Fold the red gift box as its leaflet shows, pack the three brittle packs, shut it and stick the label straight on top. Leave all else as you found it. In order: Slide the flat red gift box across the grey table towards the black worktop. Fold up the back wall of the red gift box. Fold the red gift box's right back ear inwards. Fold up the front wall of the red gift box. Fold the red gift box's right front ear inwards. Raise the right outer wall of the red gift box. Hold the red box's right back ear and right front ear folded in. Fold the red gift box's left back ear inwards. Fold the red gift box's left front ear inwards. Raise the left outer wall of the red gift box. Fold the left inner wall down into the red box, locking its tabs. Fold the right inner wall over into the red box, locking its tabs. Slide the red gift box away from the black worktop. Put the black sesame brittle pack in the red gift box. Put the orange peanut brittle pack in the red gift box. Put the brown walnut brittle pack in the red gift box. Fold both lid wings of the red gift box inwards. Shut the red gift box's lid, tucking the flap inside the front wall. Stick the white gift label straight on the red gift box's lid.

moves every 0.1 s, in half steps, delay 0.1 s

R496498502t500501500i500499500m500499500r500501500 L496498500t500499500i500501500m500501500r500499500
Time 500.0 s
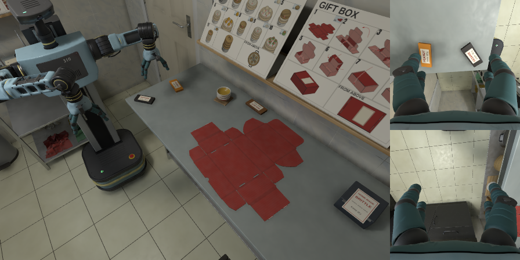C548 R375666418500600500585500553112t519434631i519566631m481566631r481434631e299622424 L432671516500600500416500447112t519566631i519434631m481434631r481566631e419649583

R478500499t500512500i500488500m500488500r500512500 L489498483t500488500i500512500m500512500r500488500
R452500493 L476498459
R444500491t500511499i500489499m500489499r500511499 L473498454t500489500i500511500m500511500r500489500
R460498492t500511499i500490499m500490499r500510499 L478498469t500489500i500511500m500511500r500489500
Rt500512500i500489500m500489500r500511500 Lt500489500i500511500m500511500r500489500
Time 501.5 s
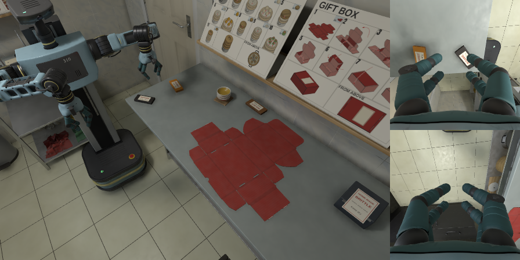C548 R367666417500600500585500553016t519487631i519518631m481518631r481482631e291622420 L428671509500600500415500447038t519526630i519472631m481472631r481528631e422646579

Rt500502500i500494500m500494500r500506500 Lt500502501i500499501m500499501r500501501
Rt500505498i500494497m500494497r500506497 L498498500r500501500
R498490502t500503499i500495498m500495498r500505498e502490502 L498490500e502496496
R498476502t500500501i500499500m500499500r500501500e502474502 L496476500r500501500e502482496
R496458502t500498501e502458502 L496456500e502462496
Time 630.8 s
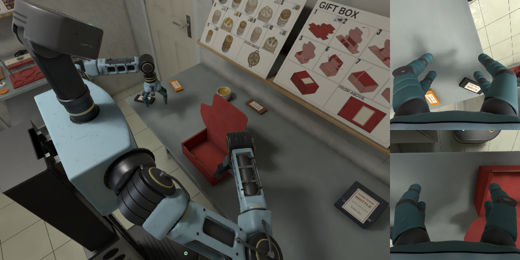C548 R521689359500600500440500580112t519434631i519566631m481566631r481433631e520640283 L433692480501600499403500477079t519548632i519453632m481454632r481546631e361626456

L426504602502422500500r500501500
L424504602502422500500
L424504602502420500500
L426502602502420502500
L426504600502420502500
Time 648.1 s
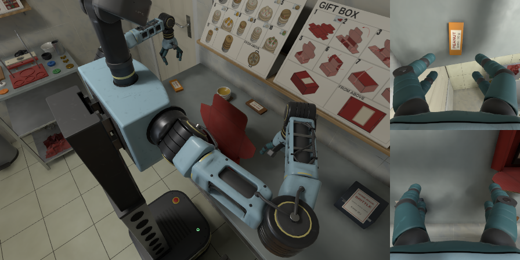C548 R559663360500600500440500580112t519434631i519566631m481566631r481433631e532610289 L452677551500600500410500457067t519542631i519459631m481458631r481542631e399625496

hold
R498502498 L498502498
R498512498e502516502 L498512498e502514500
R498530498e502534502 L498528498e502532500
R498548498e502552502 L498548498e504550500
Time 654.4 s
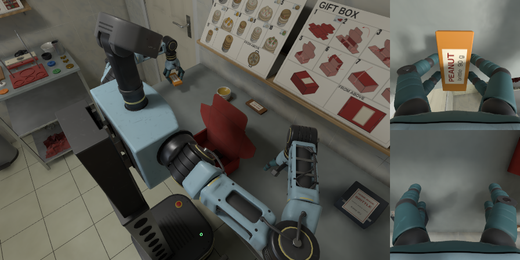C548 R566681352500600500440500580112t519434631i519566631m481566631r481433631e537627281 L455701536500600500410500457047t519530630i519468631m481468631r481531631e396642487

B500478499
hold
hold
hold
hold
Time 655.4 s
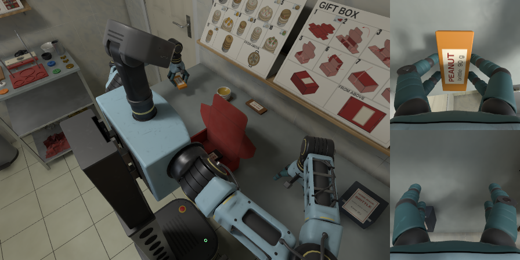C548 R571681345500600500440500580112t519434631i519566631m481566631r481433631e543628273 L461700529500600500409500458047t519530630i519468631m481468631r481531631e403642479

hold
hold
L499494456496522502500
L499490416492542506500
L497488386488560507500
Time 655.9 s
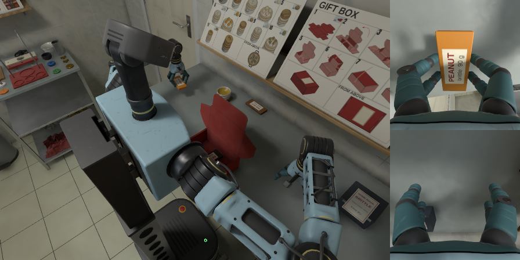C548 R571681345500600500440500580112t519434631i519566631m481566631r481433631e543628273 L461700526499600499407499463047t519530630i519468631m481468631r481531631e402642479

L497488378486564507500
L497488376484564507500
L499488376484564507500
L499488378484564507500
L499488378482564507500
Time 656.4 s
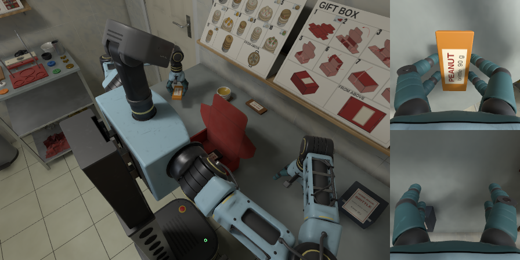C548 R571681345500600500440500580112t519434631i519566631m481566631r481433631e543628273 L460698500492599492401492510047t519530630i519468631m481468631r481531631e394636477

L501488376482562507500
L503486376482562507500
L511486376484558505500
L517484379482554503500
L523484379482550501500
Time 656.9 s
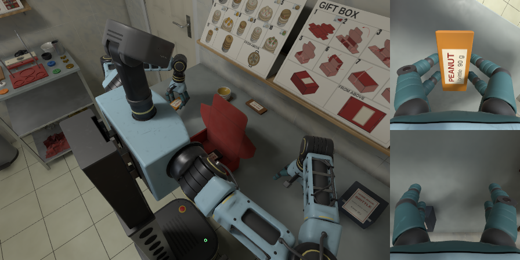C548 R571681345500600500440500580112t519434631i519566631m481566631r481433631e543628273 L461695473482597487416492554047t519530630i519468631m481468631r481531631e394637477

L525484381482548501500
L531486382486542499500e564552506
L537488382490536497500e574538510
L547492387496524492500e584522511
L553496389501514490500e592520509
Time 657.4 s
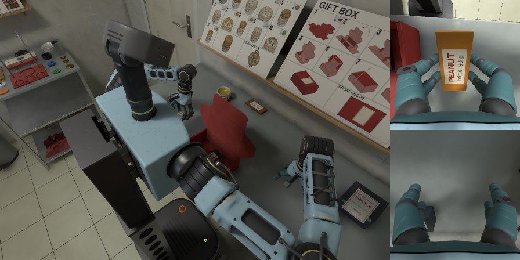C548 R571681345500600500440500580112t519434631i519566631m481566631r481433631e543628273 L468692448477596484438498578047t519530630i519468631m481468631r481531631e406647478

L558500391505506486500e600518504
L560502393507502484500e608514498
L562504395509500484500e617510491
L564506396511500483500e623502483
L564506396511500483500e626502471
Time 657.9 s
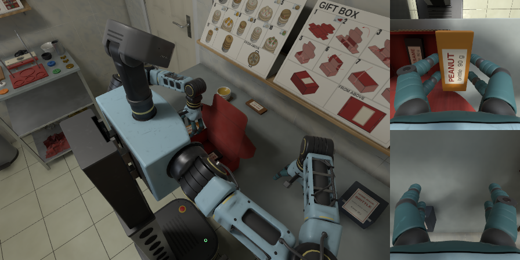C548 R571681345500600500440500580112t519434631i519566631m481566631r481433631e543628273 L481693425486599491441499581047t519530630i519468631m481468631r481531631e428651478

L566506396511500483500e628492463
L566508398511500483500e625496449
L562508403511498483500e612500442
L544506432507498486500
L520502463t500488498m500521495
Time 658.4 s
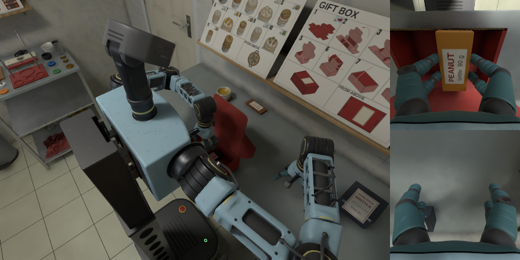C548 R571681344500600500440500580112t519434631i519566631m481566631r481433631e543628273 L496695404497600500441498581047t519530630i519468631m481468631r481531631e456651469

hold
L498498500
L498498502498500498500
L500502502
L508518508
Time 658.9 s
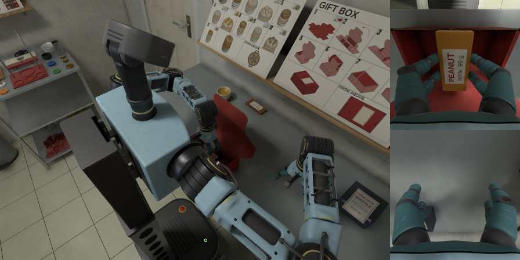C548 R571681345500600500440500580112t519434631i519566631m481566631r481433631e543628273 L498695401500600500441500580047t519531630i519468631m481468631r481531631e460651466

L513538515
L513558515
L506570508
L500574502
L498572500
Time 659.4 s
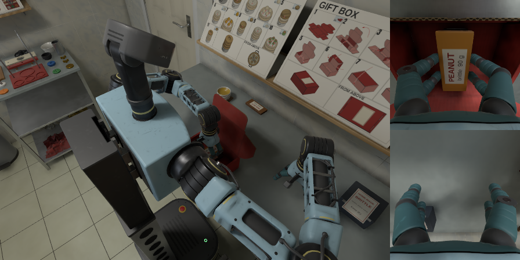C548 R571681345500600500440500580112t519434631i519566631m481566631r481433631e543628273 L500706403500600500441500580047t519531630i519468631m481468631r481531631e458654466

L498550500
hold
hold
hold
L496498500
hold
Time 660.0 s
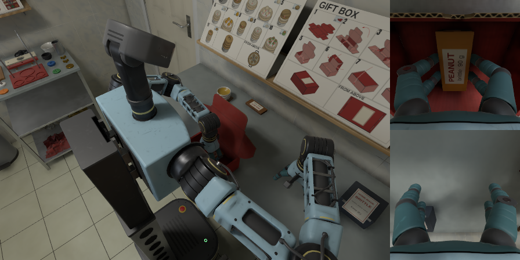C548 R571681345500600500440500580112t519434631i519566631m481566631r481433631e543628273 L500714403500600500441500580047t519531630i519468631m481468631r481531631e456657465

L496504500
L498508500
L498510500
L498510500
L496510502
L496510502
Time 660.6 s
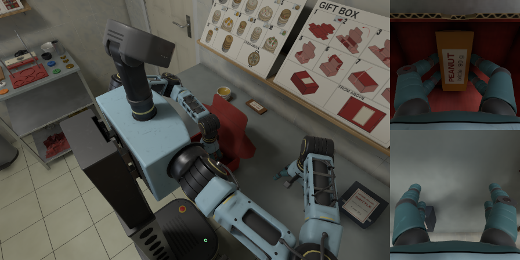C548 R571681345500600500440500580112t519434631i519566631m481566631r481433631e543628273 L500716403500600500441500580047t519531630i519468631m481468631r481531631e456658465

L498498500
hold
hold
hold
hold
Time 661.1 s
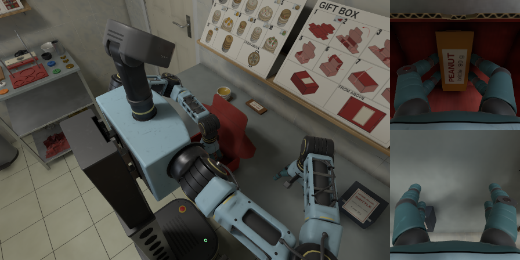C548 R571681345500600500440500580112t519434631i519566631m481566631r481433631e543628273 L500716403500600500441500580047t519531631i519468631m481468631r481531631e456658465

hold
L496500502t500493499i500513498m500513498r500488498
Lt500499500i500502500m500502500r500498500
Lt500502500i500498500m500498500r500502500
Lt500504500i500496500m500496500r500504500
Lt500508500i500493500m500493500r500508500
Lt500509500i500491500m500491500r500510500
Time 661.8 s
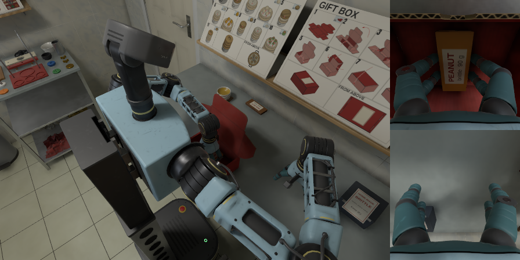C548 R571681344500600500440500580112t519434631i519566631m481566631r481433631e543628273 L500716403500600500441500580052t519533631i519465631m481465631r481533631e456658465

Li500494500m500494500r500507500
hold
hold
hold
L498490502
L496468502500502500500
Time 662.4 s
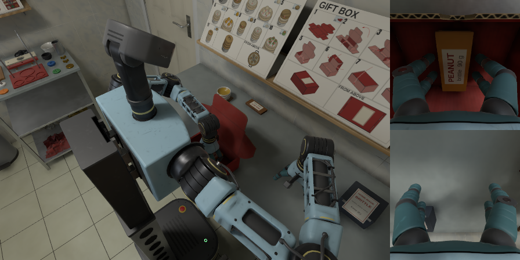C548 R571681344500600500440500580112t519434631i519566631m481566631r481433631e543628273 L500716403500600500441500580068t519542631i519458631m481458631r481542631e456658465

L496438502
L494410500
L488398505
L473402522498500504500
L455422545493500510500
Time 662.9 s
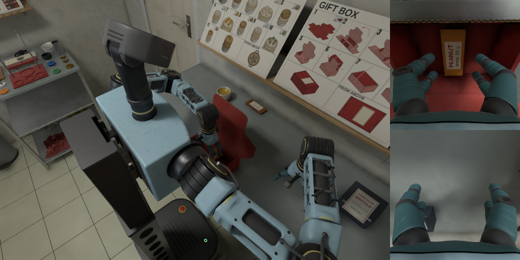C548 R571681344500600500440500580112t519434631i519566631m481566631r481433631e543628273 L499700404500600500441500581068t519542631i519458631m481458631r481542631e457654467

L438454573489498515500
L424480594487498517500
L420496604487498519500
L420500608489498519500
L424500610489500517500
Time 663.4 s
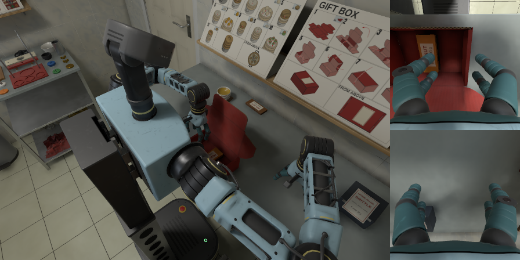C548 R571681345500600500440500580112t519434631i519566631m481566631r481433631e543628273 L485692421490599491440501580068t519542631i519458631m481458631r481542631e439648478

L429500612491500518500
L433500616491500516500
L441498621
L451498623
L467496626504500496500
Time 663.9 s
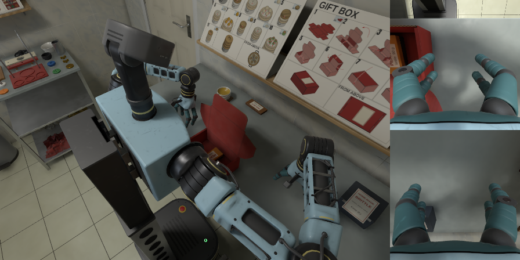C548 R571681345500600500440500580112t519434631i519566631m481566631r481433631e543628273 L471692446481597485440501580068t519542631i519458631m481458631r481542631e412639482

L487496627511500489500
L511494623517504479500
L544494609524510469500
L575494590526514461500
L598492570529518458500e522502507
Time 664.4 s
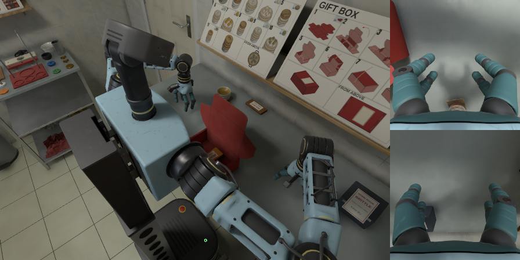C548 R571681345500600500440500580112t519434631i519566631m481566631r481433631e543628273 L473691471493600494443501582068t519542631i519458631m481458631r481542631e400632480

L611494553529520456500
L618496535529522456500
L619498521527520455500
L618500507523520455500
L616502495521518455500
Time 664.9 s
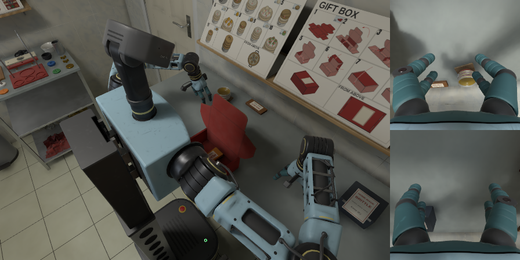C548 R571681345500600500440500580112t519434631i519566631m481566631r481433631e543628273 L498690481524596511456500590068t519542631i519458631m481458631r481542631e407635482

L615506487519516455500
L611508480516514459500
L605510478514512463500
L596512473514508467500
L586516471512504471500
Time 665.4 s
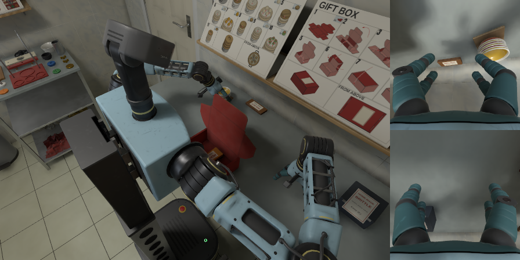C548 R571681345500600500440500580112t519434631i519566631m481566631r481433631e543628273 L523692479552583518466500594068t519542631i519458631m481458631r481542631e418642482

L580516469509502475500
L578518466507502476500
L568516470507500480500
L543510480505500486500
hold
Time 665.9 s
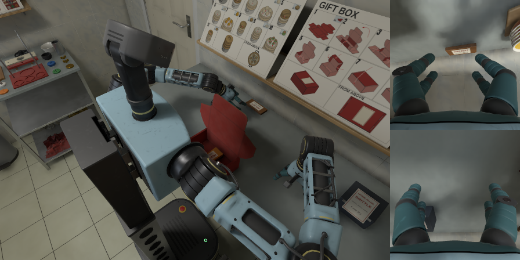C548 R571681345500600500440500580112t519434631i519566631m481566631r481433631e543628273 L541695473565572522468500595068t519542631i519458631m481458631r481542631e429650479

hold
hold
L498500500
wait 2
L498500500
hold
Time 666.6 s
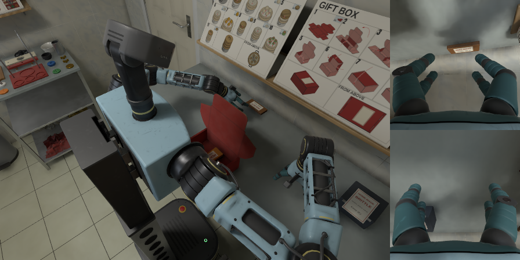C548 R571681345500600500440500580112t519434631i519566631m481566631r481433631e543628273 L542695472567571523468500595068t519542631i519458631m481458631r481542631e431651478

hold
L498500500 B502500500
B512500500
B524500500
B533500501
B533500501
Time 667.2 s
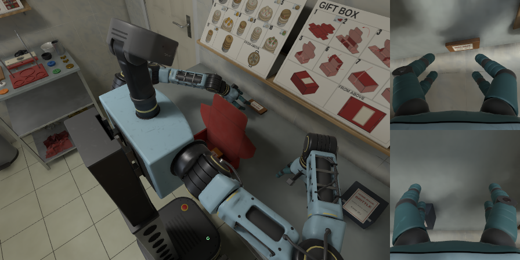C548 R575680348501600500440500580112t519434631i519566631m481566631r481433631e547628276 L547695475567570523468500595068t519542631i519458631m481458631r481542631e435651481

B524500500
hold
hold
hold
hold
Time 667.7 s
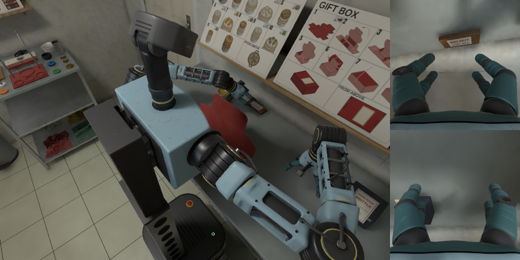C548 R582681353500600500440500580112t519434631i519566631m481566631r481433631e554627281 L553695480567570523468500595068t519542631i519458631m481458631r481542631e442651487

hold
hold
hold
hold
hold
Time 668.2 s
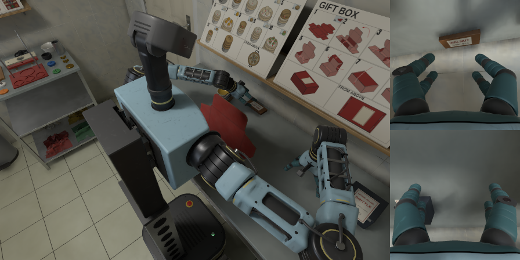C548 R582681354500600500440500580112t519434631i519566631m481566631r481433631e554628282 L554696481567571523468500595068t519542631i519458631m481458631r481542631e442651487

hold
hold
hold
hold
Lt500505500i500495500m500495500r500505500
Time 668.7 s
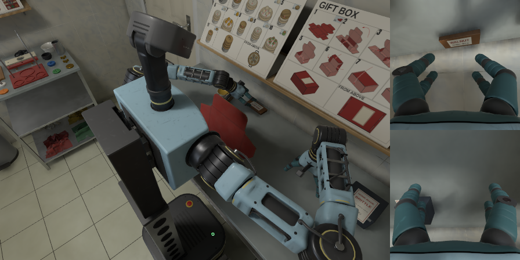C548 R582681353500600500440500580112t519434631i519566631m481566631r481433631e554628282 L554696481567571523468500595068t519542631i519458631m481458631r481542631e442651487

Lt500521499i500480499m500480499r500521499
Lt500535493i500462491m500462491r500539491
Lt500543483i500459485m500459485r500541485
Li500466483m500466483r500534483
Lt500517489i500480487m500480487
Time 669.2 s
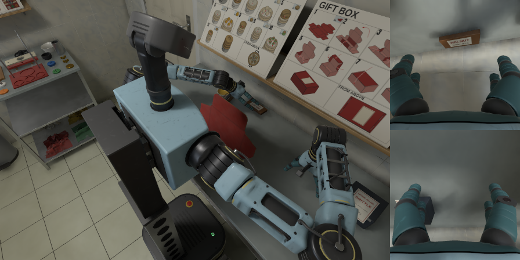C548 R582681353500600500440500580112t519434631i519566631m481566631r481433631e554628282 L554695481567571523468500595112t519584620i519420623m481420623r481580623e442651487

hold
Lr500503497
L498500500t500498501i500502501m500502501r500498501
L512512507498492504500t500487509i500513509m500513509r500487509
L533532518496482508500t500487508i500513509m500513509r500487508
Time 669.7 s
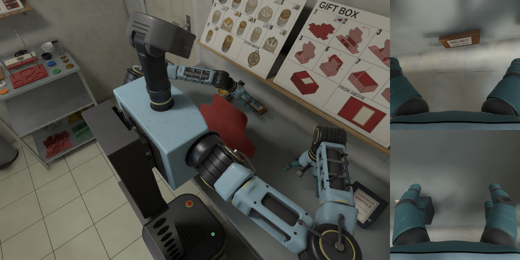C548 R582681353500600500440500580112t519434631i519566631m481566631r481433631e554628282 L554696481567571523468500595112t519592615i519408615m481409615r481593615e442651487

L550546529493474512500t500488507i500513508m500512508r500489506
L558554531493472514500t500496502i500504502m500504502r500495503
L556554531493472514500t500496502i500502500m500502500r500496502
L550554529495474512500t500499501i500504502m500505503
L541548524498480508500t500495502i500510505m500511505r500492504
